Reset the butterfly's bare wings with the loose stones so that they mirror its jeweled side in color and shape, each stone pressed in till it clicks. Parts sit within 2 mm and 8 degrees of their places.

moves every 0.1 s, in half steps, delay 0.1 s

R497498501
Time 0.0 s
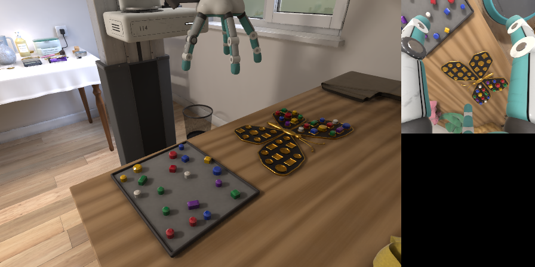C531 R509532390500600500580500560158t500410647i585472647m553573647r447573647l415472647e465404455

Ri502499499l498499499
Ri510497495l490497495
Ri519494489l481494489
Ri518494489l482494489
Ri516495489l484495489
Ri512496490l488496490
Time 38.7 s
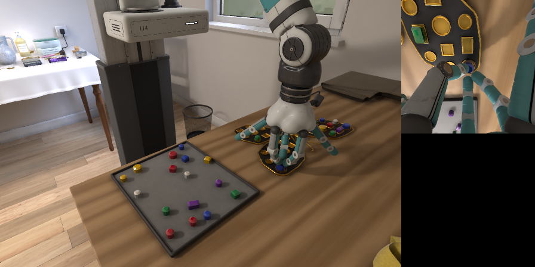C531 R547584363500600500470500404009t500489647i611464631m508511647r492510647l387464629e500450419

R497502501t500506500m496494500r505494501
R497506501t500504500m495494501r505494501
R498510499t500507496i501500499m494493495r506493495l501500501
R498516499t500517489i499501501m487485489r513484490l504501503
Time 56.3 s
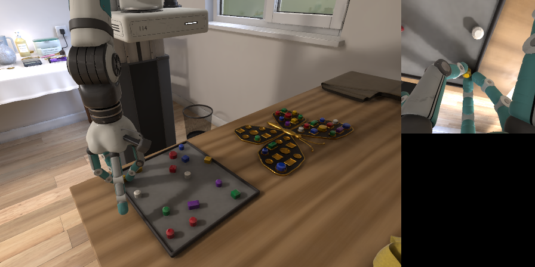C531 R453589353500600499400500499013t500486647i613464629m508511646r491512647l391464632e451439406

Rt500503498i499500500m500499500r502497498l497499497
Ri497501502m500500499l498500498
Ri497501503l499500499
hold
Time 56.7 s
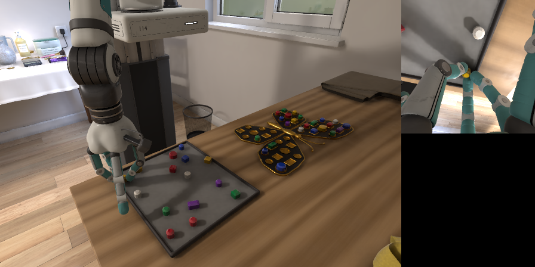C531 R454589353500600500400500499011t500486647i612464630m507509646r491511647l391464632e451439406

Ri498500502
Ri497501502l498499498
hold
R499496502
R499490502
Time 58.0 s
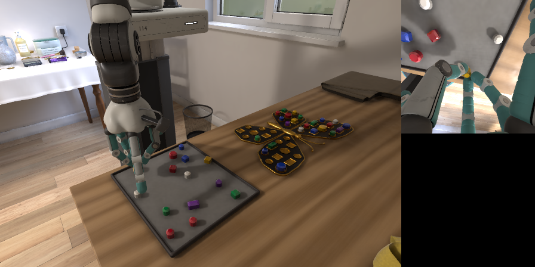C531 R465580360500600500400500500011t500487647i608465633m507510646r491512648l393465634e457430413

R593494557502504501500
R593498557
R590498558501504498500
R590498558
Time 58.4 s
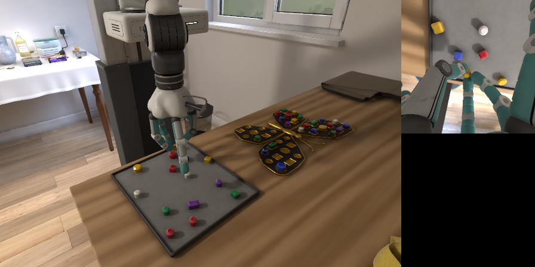C531 R485579372499600500400499502011t500487647i608465633m507510646r491512648l393465634e469427419

R591498556501502498500
R593500557500504500500
R591500556
R591504556501502498500i500500501m498499499
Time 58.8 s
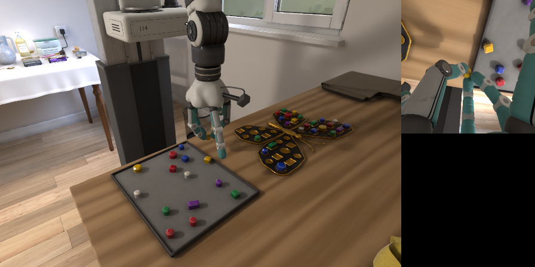C531 R505579384499600500400499505011t500487647i608465633m507510646r491512648l393465634e481426425

R586510553501504498500
R577516547501504498500
R562520538i500500499
R542520528501502498500
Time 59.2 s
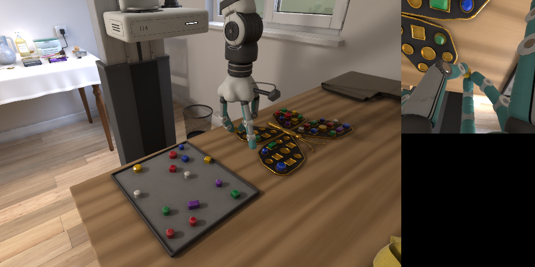C531 R525581396499600500400499508011t500487647i608465633m507511646r491512648l393465634e492429431

R524514515
R508506508
hold
hold
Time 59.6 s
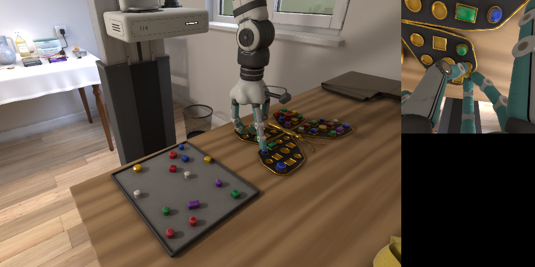C531 R531585400500600500400500509011t500487647i605466636m507511646r491512648l393465634e497432432

hold
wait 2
R496498498
hold
R496498498
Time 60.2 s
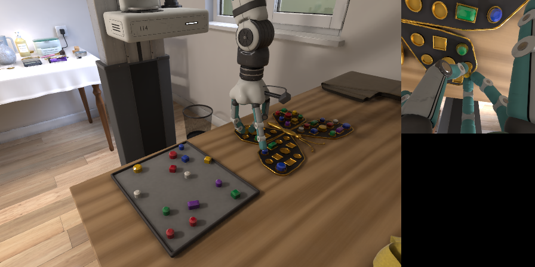C531 R531585400500600500400500509011t500487647i605466636m507511646r491512648l393465634e497431432

hold
hold
R497506501
R497512501
R497514501
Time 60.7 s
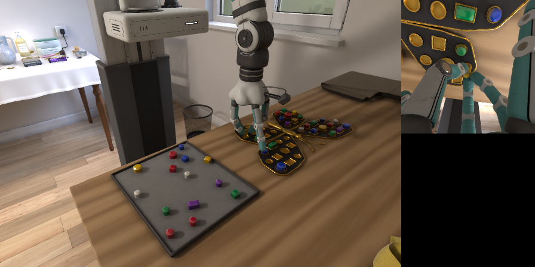C531 R531586400500600500400500509011t500487647i605466636m507511646r491512648l393465634e497432432

R497510501
R497508501
R498504499
R497502501i505498496m500499500r501496498
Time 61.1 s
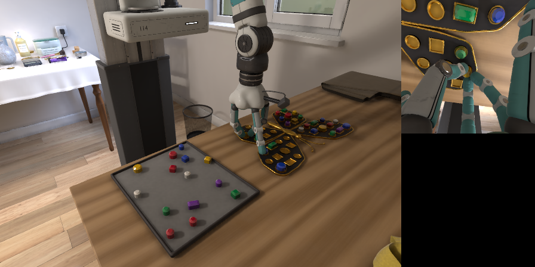C531 R531588400500600500400500509010t500487647i605466636m506510646r492512647l393465634e498434431

hold
hold
Rt500501500i501500499r501498500l499500499
Rt500501500i497501503m499500500r500500501l499500500
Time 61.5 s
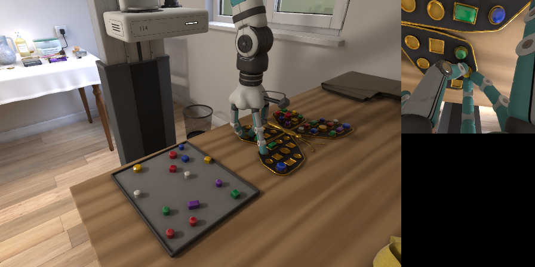C531 R531588400500600500400500509010t500487647i609465633m507510646r491511647l393465634e498434431

Rt500499500m500501500r500501500
Rr499501500
Rt500499499m501502500r499501499l500499500
Rt500499500m501502500l499500500
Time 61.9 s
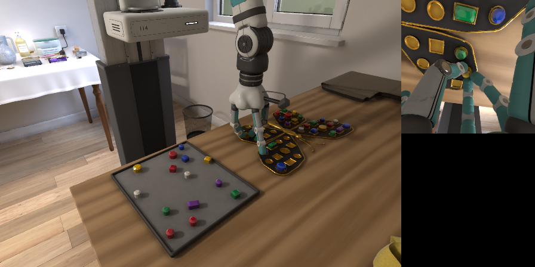C531 R531588400500600500400500509013t500485647i605466636m507510646r491512648l393465634e499434431

Rt500495500m503504500r497504500
Rt500495500r498503500
Rt500497500i502500499l499500499
Ri505499496l496498496
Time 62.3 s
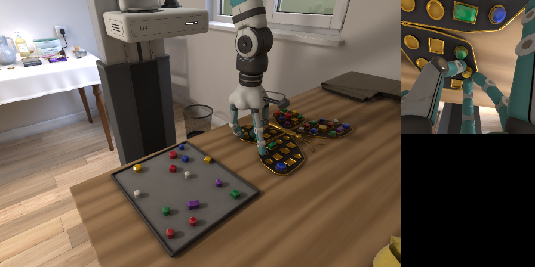C531 R531588400500600500400500509021t500481647i605466636m509514646r489515647l394466635e499434431

R498492499i506498495m501501500
R498480499r501500499l494498494
R499474502t500505499i504498496m499497500r503496499l494498494
R501480503t500506499r504495499
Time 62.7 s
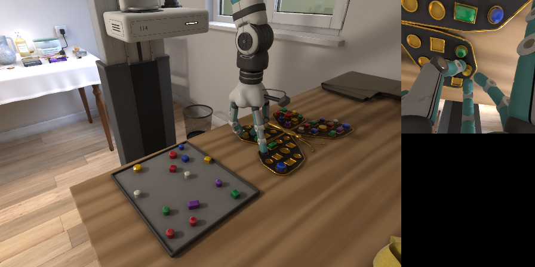C531 R531586400500600500400500509021t500481647i610464632m510515646r489515647l393465634e498433432

R501492503t500506500m498497501r503496500
Rt500505500m497497500r503496500
Rt500505500m497496500r503496500
R497500501t500505500m497495500r503496500
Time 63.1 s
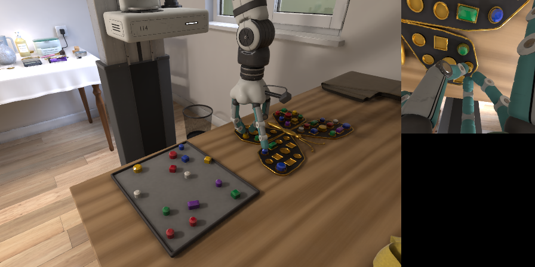C531 R531585400500600500400500509010t500488647i611464631m508511647r492511647l392465633e497431433

Rt500505500m497496500r503495500
R497502501t500505500m496495500r504495501
R498502499t500504500m495494502r505494502
R498506499t500505497m495495497r505495497l496499496
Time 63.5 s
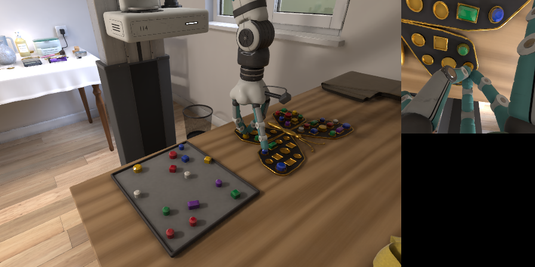C531 R531585400500600500400500509001t500494647i611464631m507507648r494507649l392465633e497432432

R497510501t500514491i499500500m490488490r511488491l498499498
R497516501t500518489i495502504m487486487r513485489l502501502
R497522501t500511494i493503506m491491493r509490494l505502504
R497526501t500506497i498501502m493494496r507493496l502501502
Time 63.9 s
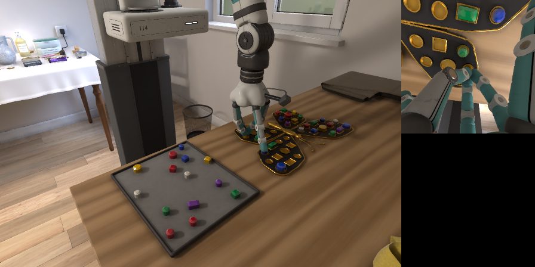C531 R531587400500600500400500509000t500496646i605466636m506506649r494505649l393465635e498433432

R497528501i503499498r507493496l499500499
Ri505498495
Ri505498496l497499497
Rl499500499
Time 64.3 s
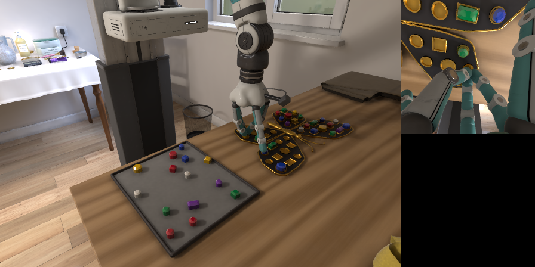C531 R531587400500600500400500509000t500496646i605466636m507506649r494506650l394466635e498433432

hold
R497516501t500503499i501500499m496497498r504496498l501500501
R497492501t500501500i497501502m499500500r500499500
R491470491500504500500t500500499m500501499r499501499
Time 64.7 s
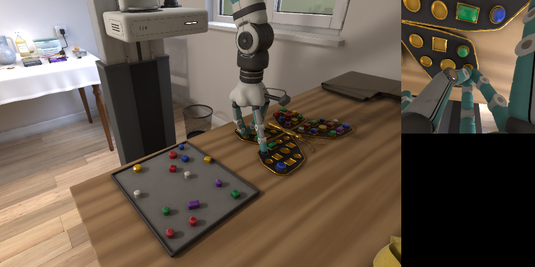C531 R531586400500600500400500509000t500495647i607465635m507506649r494505650l393466635e498433432

R477456479498508499500t500499499i501500499m500501498r499502497l499500499
R458450462498512499500t500495500i507498494m501503498r499503497l496499497
R438454446500516500500t500491500m502505498r498506497l495498495
R429466433500518500500t500489500i507498495m504508498r496508499l495498496
